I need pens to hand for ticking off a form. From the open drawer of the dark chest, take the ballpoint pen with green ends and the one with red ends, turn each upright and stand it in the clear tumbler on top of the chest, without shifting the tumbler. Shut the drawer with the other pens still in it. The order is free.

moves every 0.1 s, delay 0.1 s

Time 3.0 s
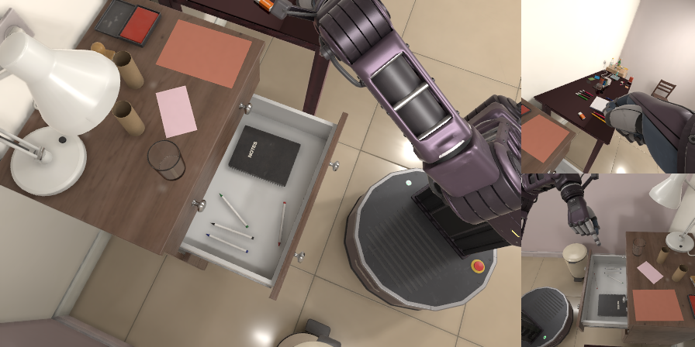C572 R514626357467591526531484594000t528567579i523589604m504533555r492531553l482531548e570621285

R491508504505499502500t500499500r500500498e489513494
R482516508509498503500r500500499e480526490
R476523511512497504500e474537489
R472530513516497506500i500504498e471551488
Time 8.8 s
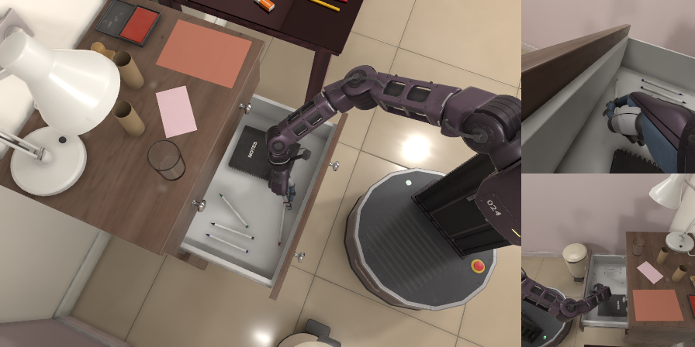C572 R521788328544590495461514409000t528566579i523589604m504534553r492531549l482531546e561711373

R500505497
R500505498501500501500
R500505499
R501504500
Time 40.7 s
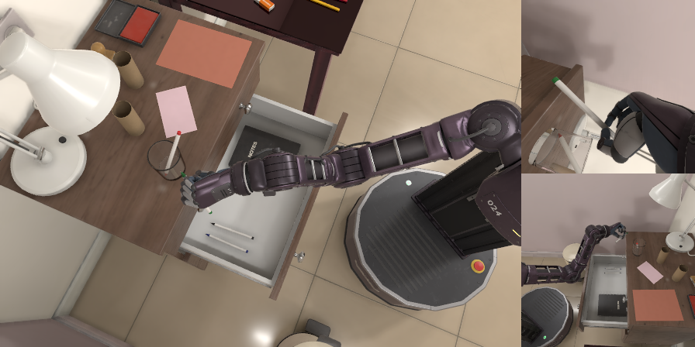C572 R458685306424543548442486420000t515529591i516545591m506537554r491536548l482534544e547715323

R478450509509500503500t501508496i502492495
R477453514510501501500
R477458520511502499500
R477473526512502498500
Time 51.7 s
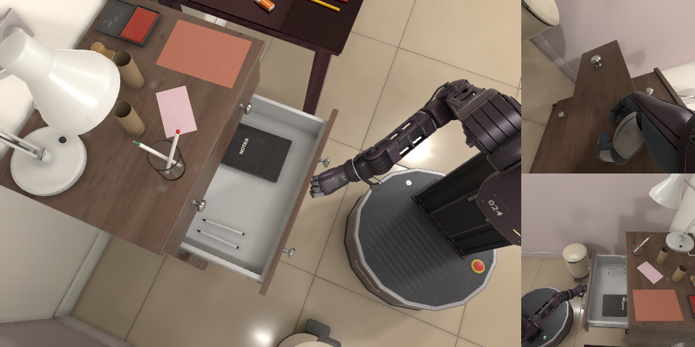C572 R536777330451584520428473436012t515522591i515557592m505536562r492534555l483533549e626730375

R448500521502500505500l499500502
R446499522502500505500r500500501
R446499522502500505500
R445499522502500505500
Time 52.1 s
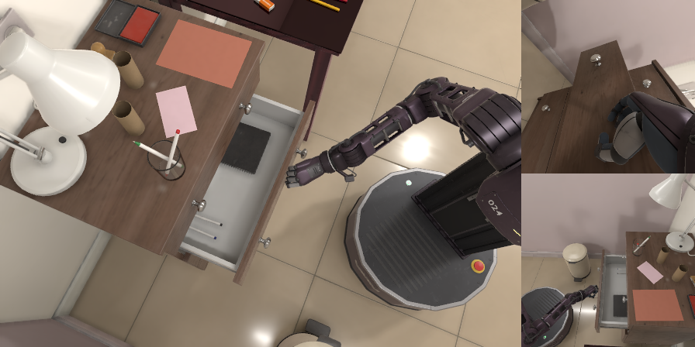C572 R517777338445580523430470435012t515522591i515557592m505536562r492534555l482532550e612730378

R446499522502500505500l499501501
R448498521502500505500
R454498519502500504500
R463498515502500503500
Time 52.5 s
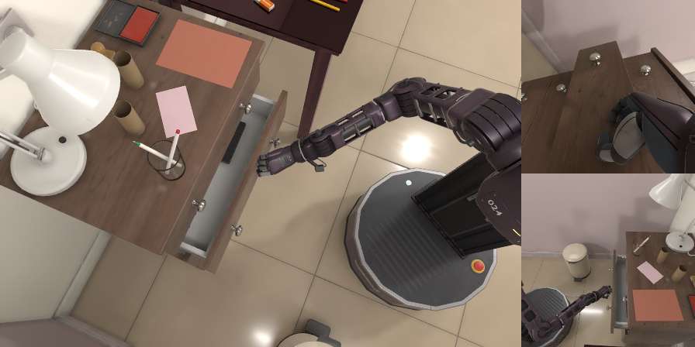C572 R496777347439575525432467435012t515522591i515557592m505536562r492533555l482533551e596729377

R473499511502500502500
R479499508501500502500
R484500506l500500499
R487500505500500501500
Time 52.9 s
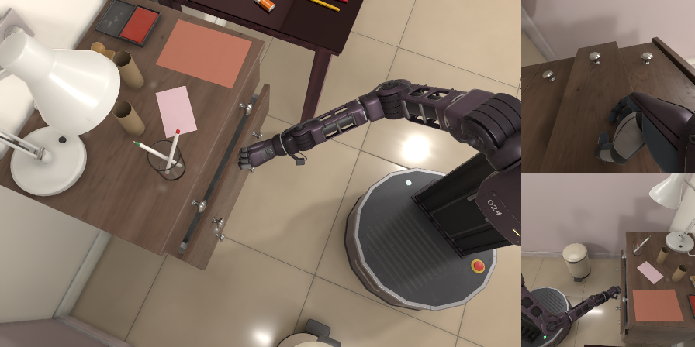C572 R484776352436572526434466434012t515522591i515557592m505536562r492533555l481533551e586728374

R491500503l501500499
R493500502
R496499501500501500500r500501501
hold
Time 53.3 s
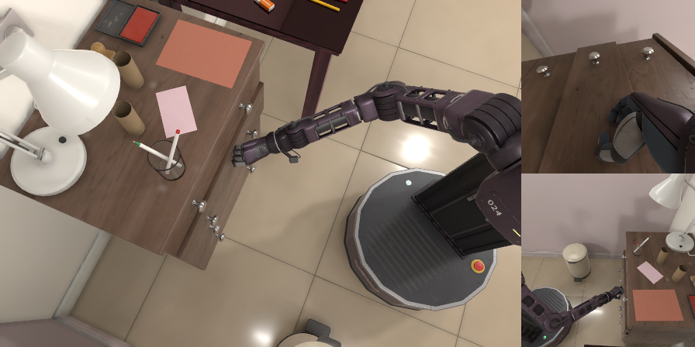C572 R479776354435571526434465434012t515522591i515557592m505536562r492533555l482533550e583727373

hold
hold
R500500500
R498500500
R496500501
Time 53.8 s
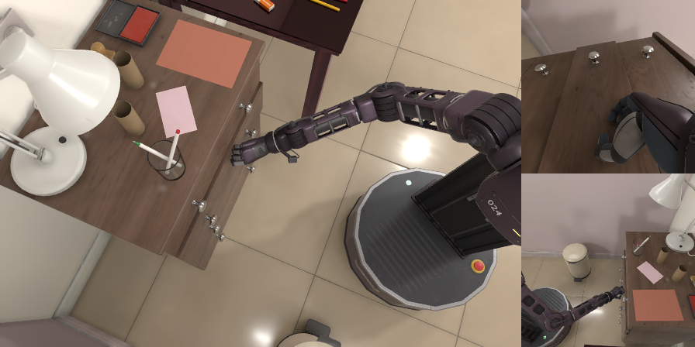C572 R479776354435571527434465434012t515522591i515557592m505536562r492534555l482533550e582728373

R495500501
R495500501
R496500501
R496500501
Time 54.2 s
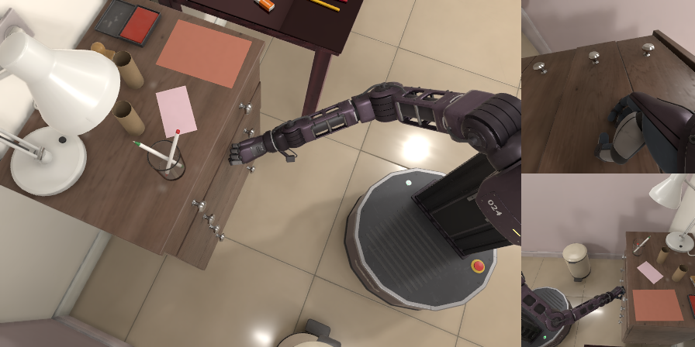C572 R477776355435571527434465434012t515522591i515557592m505536562r492534555l482533550e581727372

R496500501
R495500502
R493501503r500502502
R500501499500500499500
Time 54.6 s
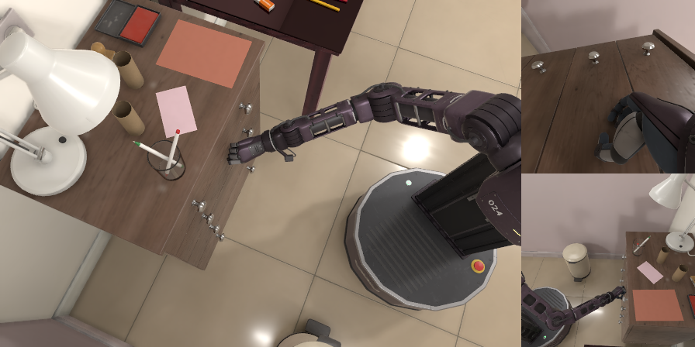C572 R476776355435571527434464434012t515522591i515557592m505536562r492533555l482533550e580727372

hold
hold
hold
R499500500
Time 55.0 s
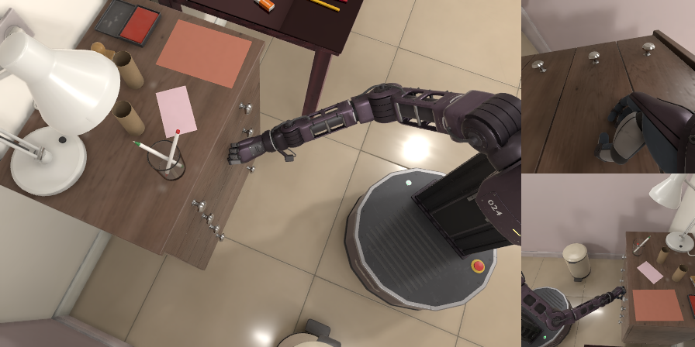C572 R476776355434570527434464434012t515522591i515557592m505536562r492534556l482533550e580727372

hold
R502500499
R508500496
R518499491
R530495486r500499500
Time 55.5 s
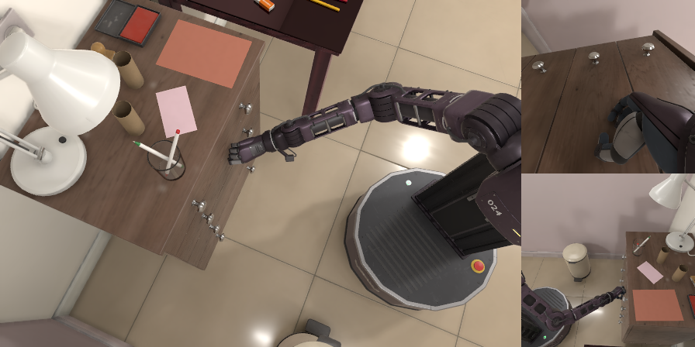C572 R477776355435571527434464434012t515522591i515557592m505536562r492535557l482533550e581727372

R537491484
R539487483r500499499
R536486485
R528488488
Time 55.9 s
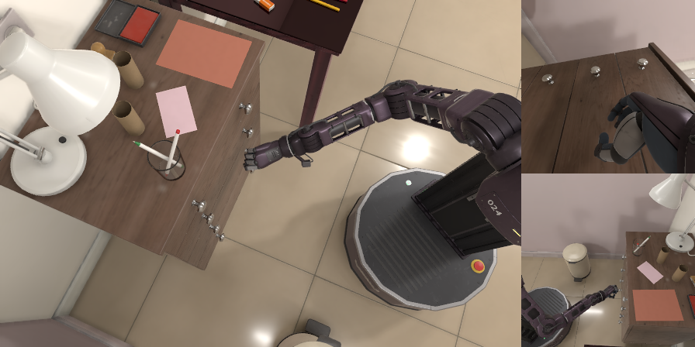C572 R490773349435571527434465434012t515522591i515557592m505536562r492534557l482533550e593730376

R518492492r500500499
hold
hold
hold
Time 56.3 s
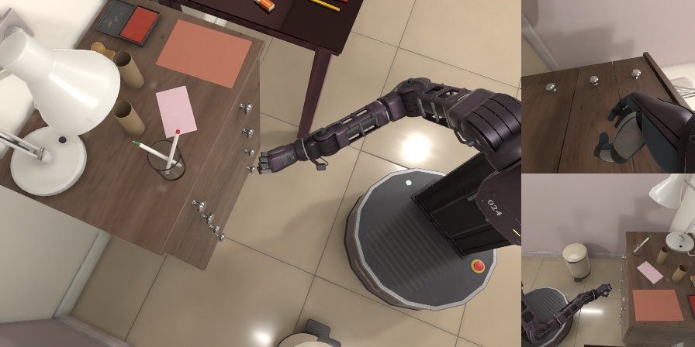C572 R499770345435571527434465434012t515522591i515557592m505536562r492534556l482533550e601730377

R500499499
hold
hold
hold
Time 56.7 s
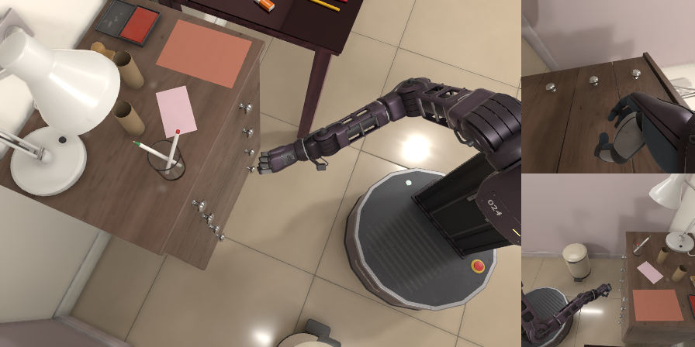C572 R499769345435571527434465434012t515522591i515557592m505536562r492534555l482533550e601730377

hold
hold
hold
hold
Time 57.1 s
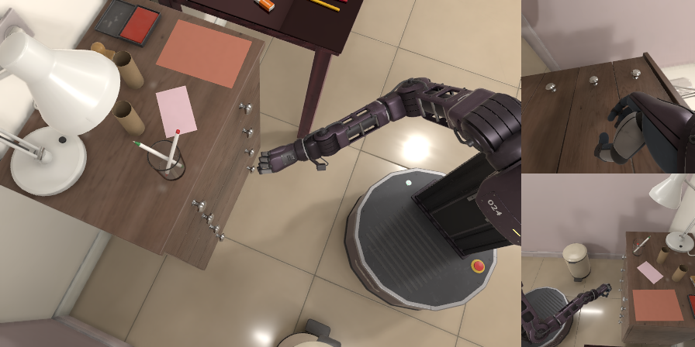C572 R499770345435571527434465434012t515522591i515557592m505536562r492534555l482533550e601730377

hold
hold
hold
hold
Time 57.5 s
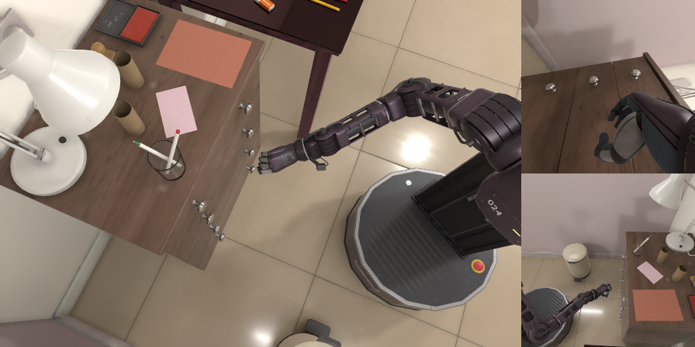C572 R499770345435571527434465434012t515522591i515557592m505536562r492534555l482533550e601730377

done
